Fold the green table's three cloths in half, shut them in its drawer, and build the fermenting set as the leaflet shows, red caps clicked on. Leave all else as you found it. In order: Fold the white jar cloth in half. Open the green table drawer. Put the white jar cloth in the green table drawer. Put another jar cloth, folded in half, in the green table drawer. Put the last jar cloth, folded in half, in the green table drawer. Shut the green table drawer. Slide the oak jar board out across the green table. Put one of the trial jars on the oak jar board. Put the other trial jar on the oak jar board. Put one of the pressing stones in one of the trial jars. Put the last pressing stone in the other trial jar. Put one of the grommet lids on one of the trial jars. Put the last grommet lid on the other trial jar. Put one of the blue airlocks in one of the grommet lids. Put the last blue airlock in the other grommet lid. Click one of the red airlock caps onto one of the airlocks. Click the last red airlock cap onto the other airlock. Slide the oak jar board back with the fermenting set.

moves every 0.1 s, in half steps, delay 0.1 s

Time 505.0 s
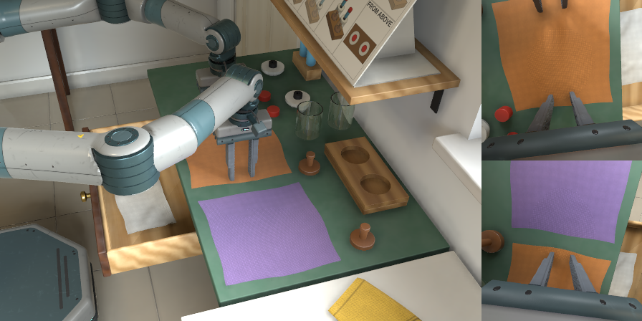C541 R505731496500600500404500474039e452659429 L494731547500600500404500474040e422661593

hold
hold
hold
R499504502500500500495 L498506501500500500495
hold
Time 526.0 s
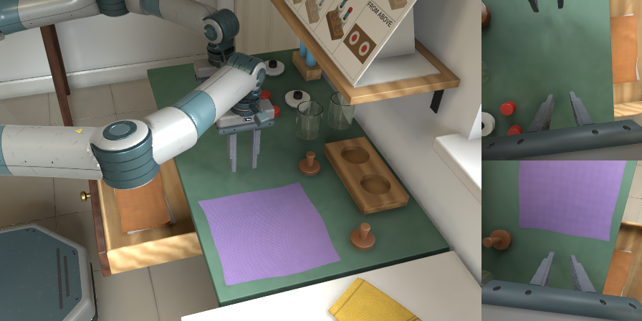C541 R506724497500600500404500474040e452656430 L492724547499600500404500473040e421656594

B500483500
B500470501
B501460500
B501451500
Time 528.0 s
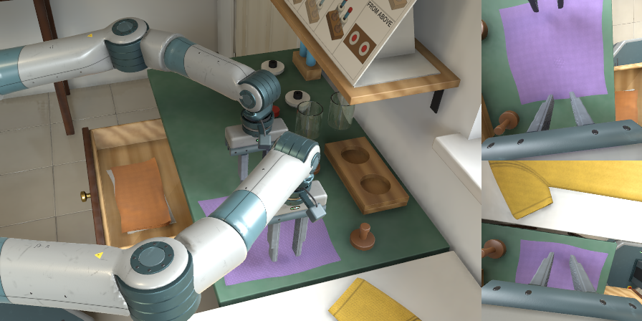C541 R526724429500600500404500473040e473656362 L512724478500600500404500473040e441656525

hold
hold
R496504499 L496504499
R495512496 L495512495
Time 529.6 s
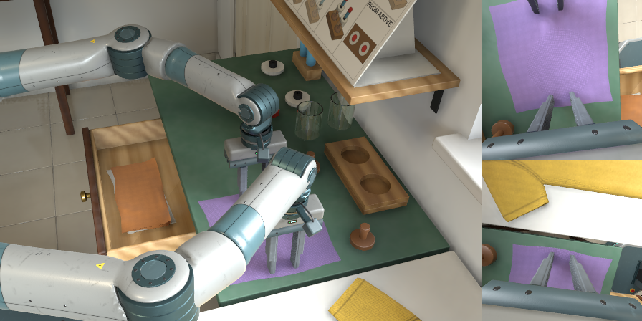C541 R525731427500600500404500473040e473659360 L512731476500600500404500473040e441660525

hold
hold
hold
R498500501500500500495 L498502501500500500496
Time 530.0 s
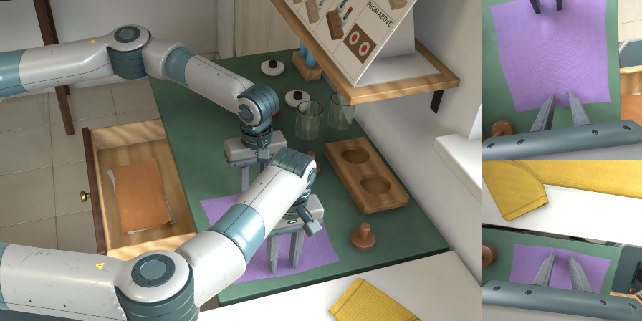C541 R525731427500600500404500473034e473659360 L512731476500600500404500473034e441660525

hold
R498502501500500500496 L498502501500500500495
hold
R498502501500500500494 L496502501500500500495
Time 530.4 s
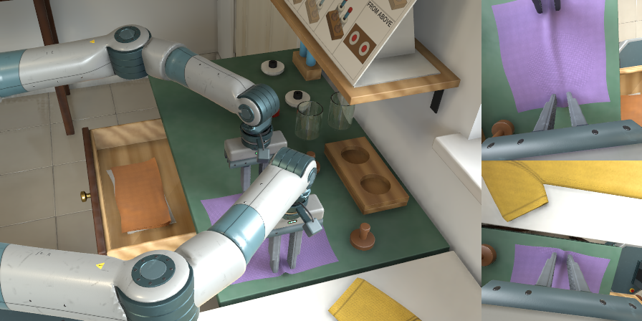C541 R525731427500600500404500473026e473659360 L512731476500600500404500473026e441660524

hold
R498500501500500500496 L496502501500500500495
hold
hold
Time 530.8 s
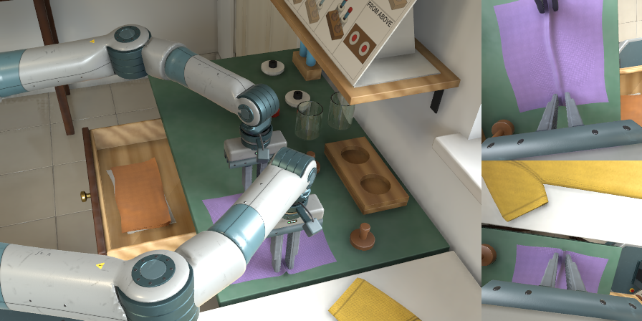C541 R525731427500600500404500473017e473659360 L512731476500600500404500473018e441660525

R498502499500500500495 L498502501500500500495
hold
R498502499500500500493 L498502501499500502493
R498502499500500500493 L496502501499500502493
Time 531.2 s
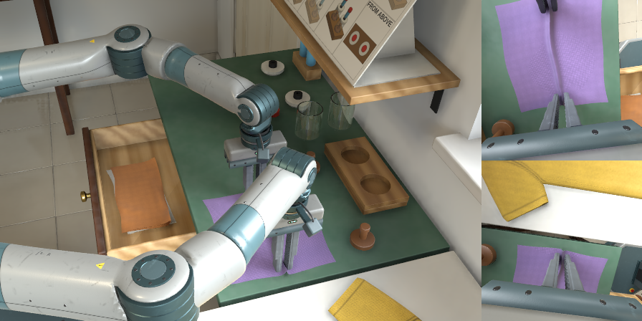C541 R525731427500600500404500473003e473659360 L512731476500600500404500473003e441660525

R498502501500500500495 L496502501500500500495
hold
hold
hold
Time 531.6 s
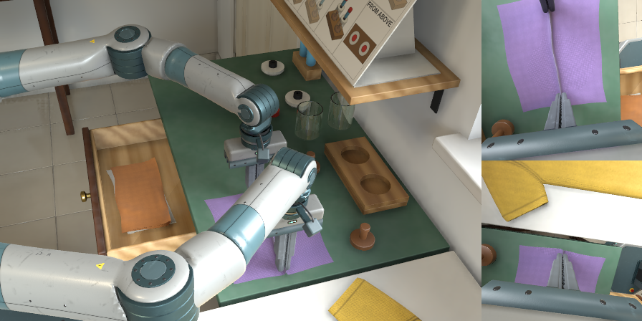C541 R525731427500600500404500473002e473660360 L512731476501600500404501473002e441660525

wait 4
R498496499 L498496501
R498490499 L498492501
R498484499 L498486501
R498480501 L496480501
R498478501 L496478501
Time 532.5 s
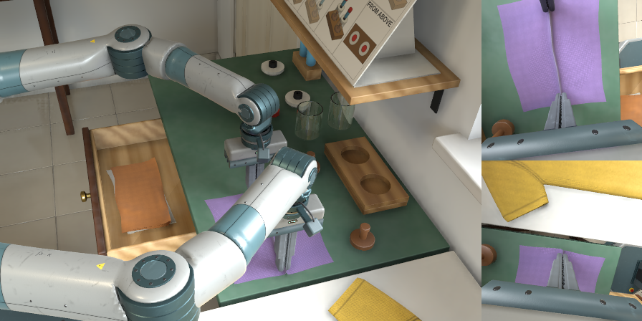C541 R525730427500600500404500473002e472659360 L512730476500600500404500473002e441660525

R498478501 L496478501
R498472501 L496474501
R498464501 L496466501
R496458501 L496458501
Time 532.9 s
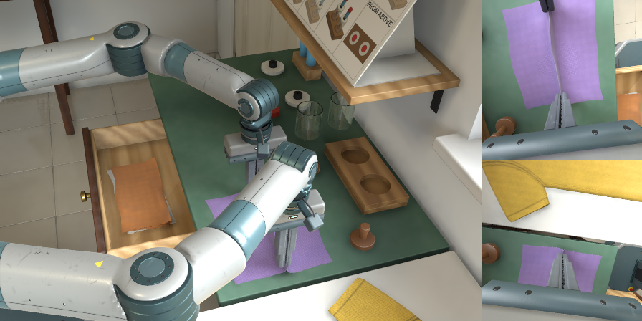C541 R525727427500600500404500473002e472658360 L512727476500600500404500473002e441658525

R496454501 L496454501e499476487
R494454500 L496454501e499476487
R496454501 L496456501e499478487
R496454501 L496456501e499480487
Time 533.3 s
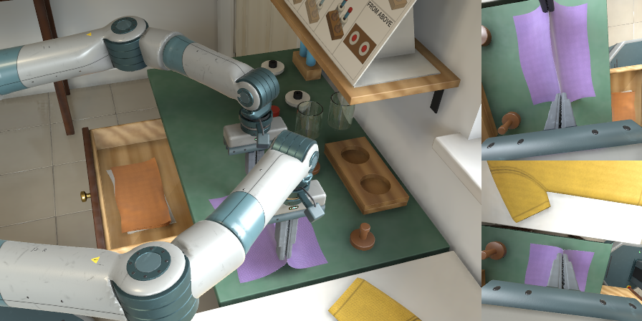C541 R525720427500600500404500473002e472654360 L512720476500600500404500473002e441654524

R496454501 L494454500
R490452499 L490452499
R486448498 L485450500
R482446499 L482446499
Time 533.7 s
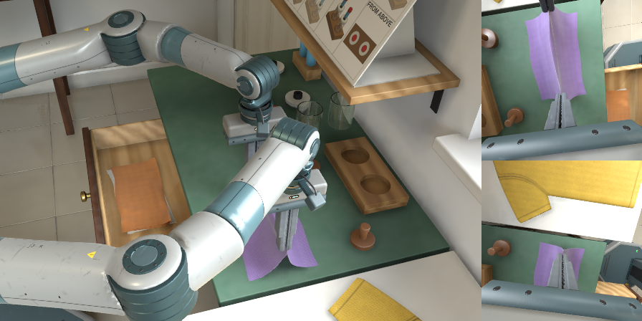C541 R525713427500600500404500473002e471651360 L511713476500600500404500473002e440650524

R480444498 L480444498
R480446498 L480446498
R482444499 L479446500499500502500
R482446499 L479446500
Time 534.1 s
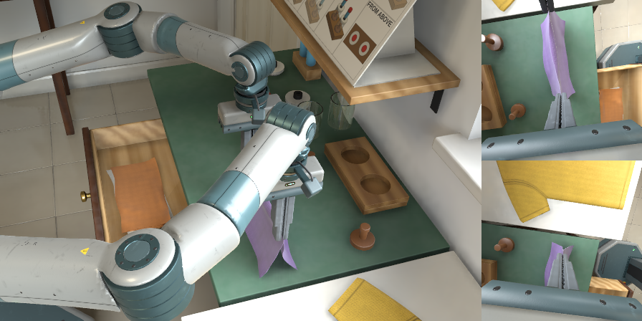C541 R522704426500600500404500473002e470646359 L508704476500600500404501473002e438645525

R482448499 L481448501e491470495
R484460500 L485460500e493476494
hold
hold
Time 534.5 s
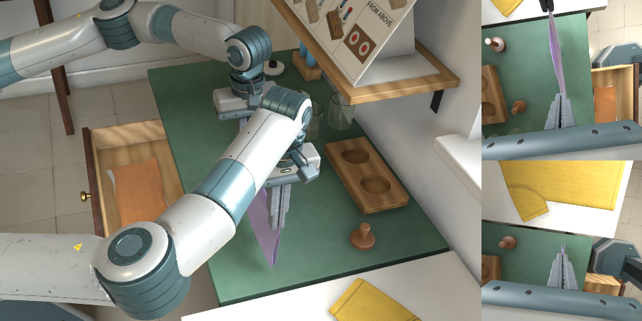C541 R520697426500600500404500473002e469643359 L506697475500600500404500473002e437641525

hold
hold
hold
hold
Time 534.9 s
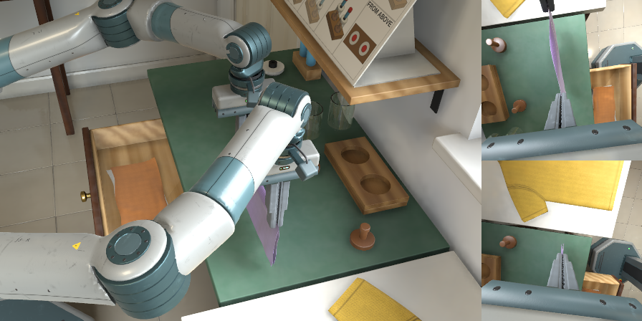C541 R519696426500600500404500473002e469643359 L506696475500600500404500473002e437640525

hold
hold
hold
hold
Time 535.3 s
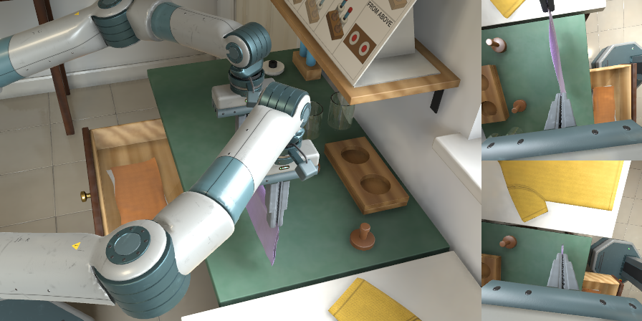C541 R519696426500600500404500473002e469643359 L506696475500600500404500473002e437640525

hold
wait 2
R469498521 L469498521
R443500540499500502500e499492510 L441500540
R420500557 L417500558498500501500
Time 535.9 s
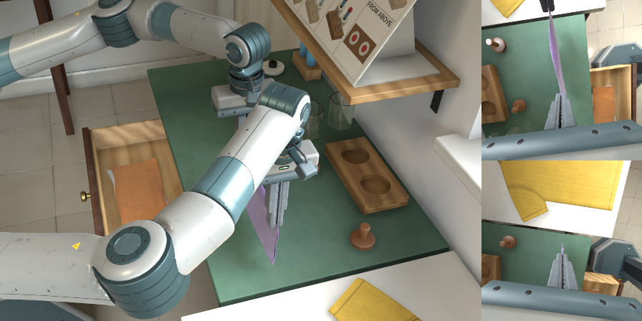C541 R519696426500600500404500473002e469643358 L505696476500600500404500473002e437640526

R409498564499500504500 L408500563497500503500
R408500563 L406500563
R408502562499500504500 L408502562498500506500e457498594
R408502562499500504500 L408502563
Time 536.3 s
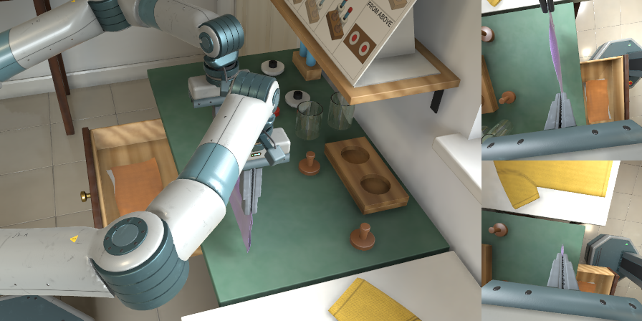C541 R504697437499600499404499473002e469640361 L490697486500600499404499473002e429639547

R406502563499500504500 L408502563500500506500
R406502563 L405502565
R408502563499500504500 L406502563498500506500
R408502563501500504500 L406502563498500506500
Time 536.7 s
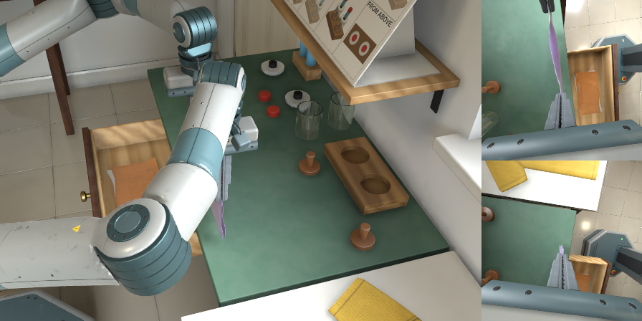C541 R491697445498600499404497474002e469639365 L478697495498600499404498473002e423639558

R408502563500500506500e505486549 L408502563e441506577
R409506560 L409506560498500506500e440506573
R410512556498500506500 L409512558498500506500
R411516552498500506500 L410516554498500508500
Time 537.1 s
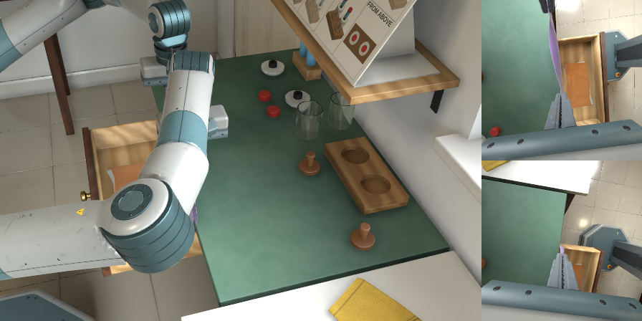C541 R477698456496600499404495474002e470636372 L463698505496600498404496473002e413640572

R413518552498500508500 L413518552500500508500
R413518552500500508500 L413518552500500508500
R413518552500500508500 L413518552500500508500
R411518552500500506500 L411518552498500508500
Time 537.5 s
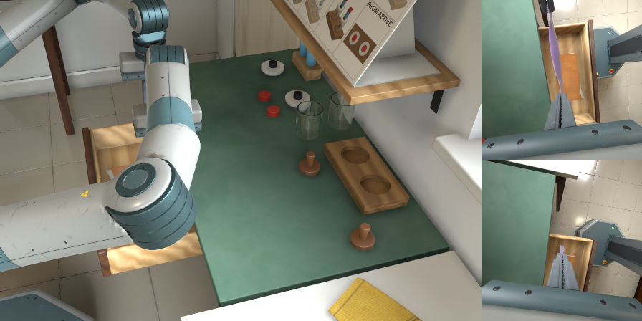C541 R463701464492600497404492474002e470636381 L449701513493600498404492473002e403642582

R411518552498500506500 L411518552498500508500e431520555
R411518550498500506500 L411518552498500508500e430520551
R414520549498500508500 L414520549e431522547
R426526533 L426526533500500506500e446524539
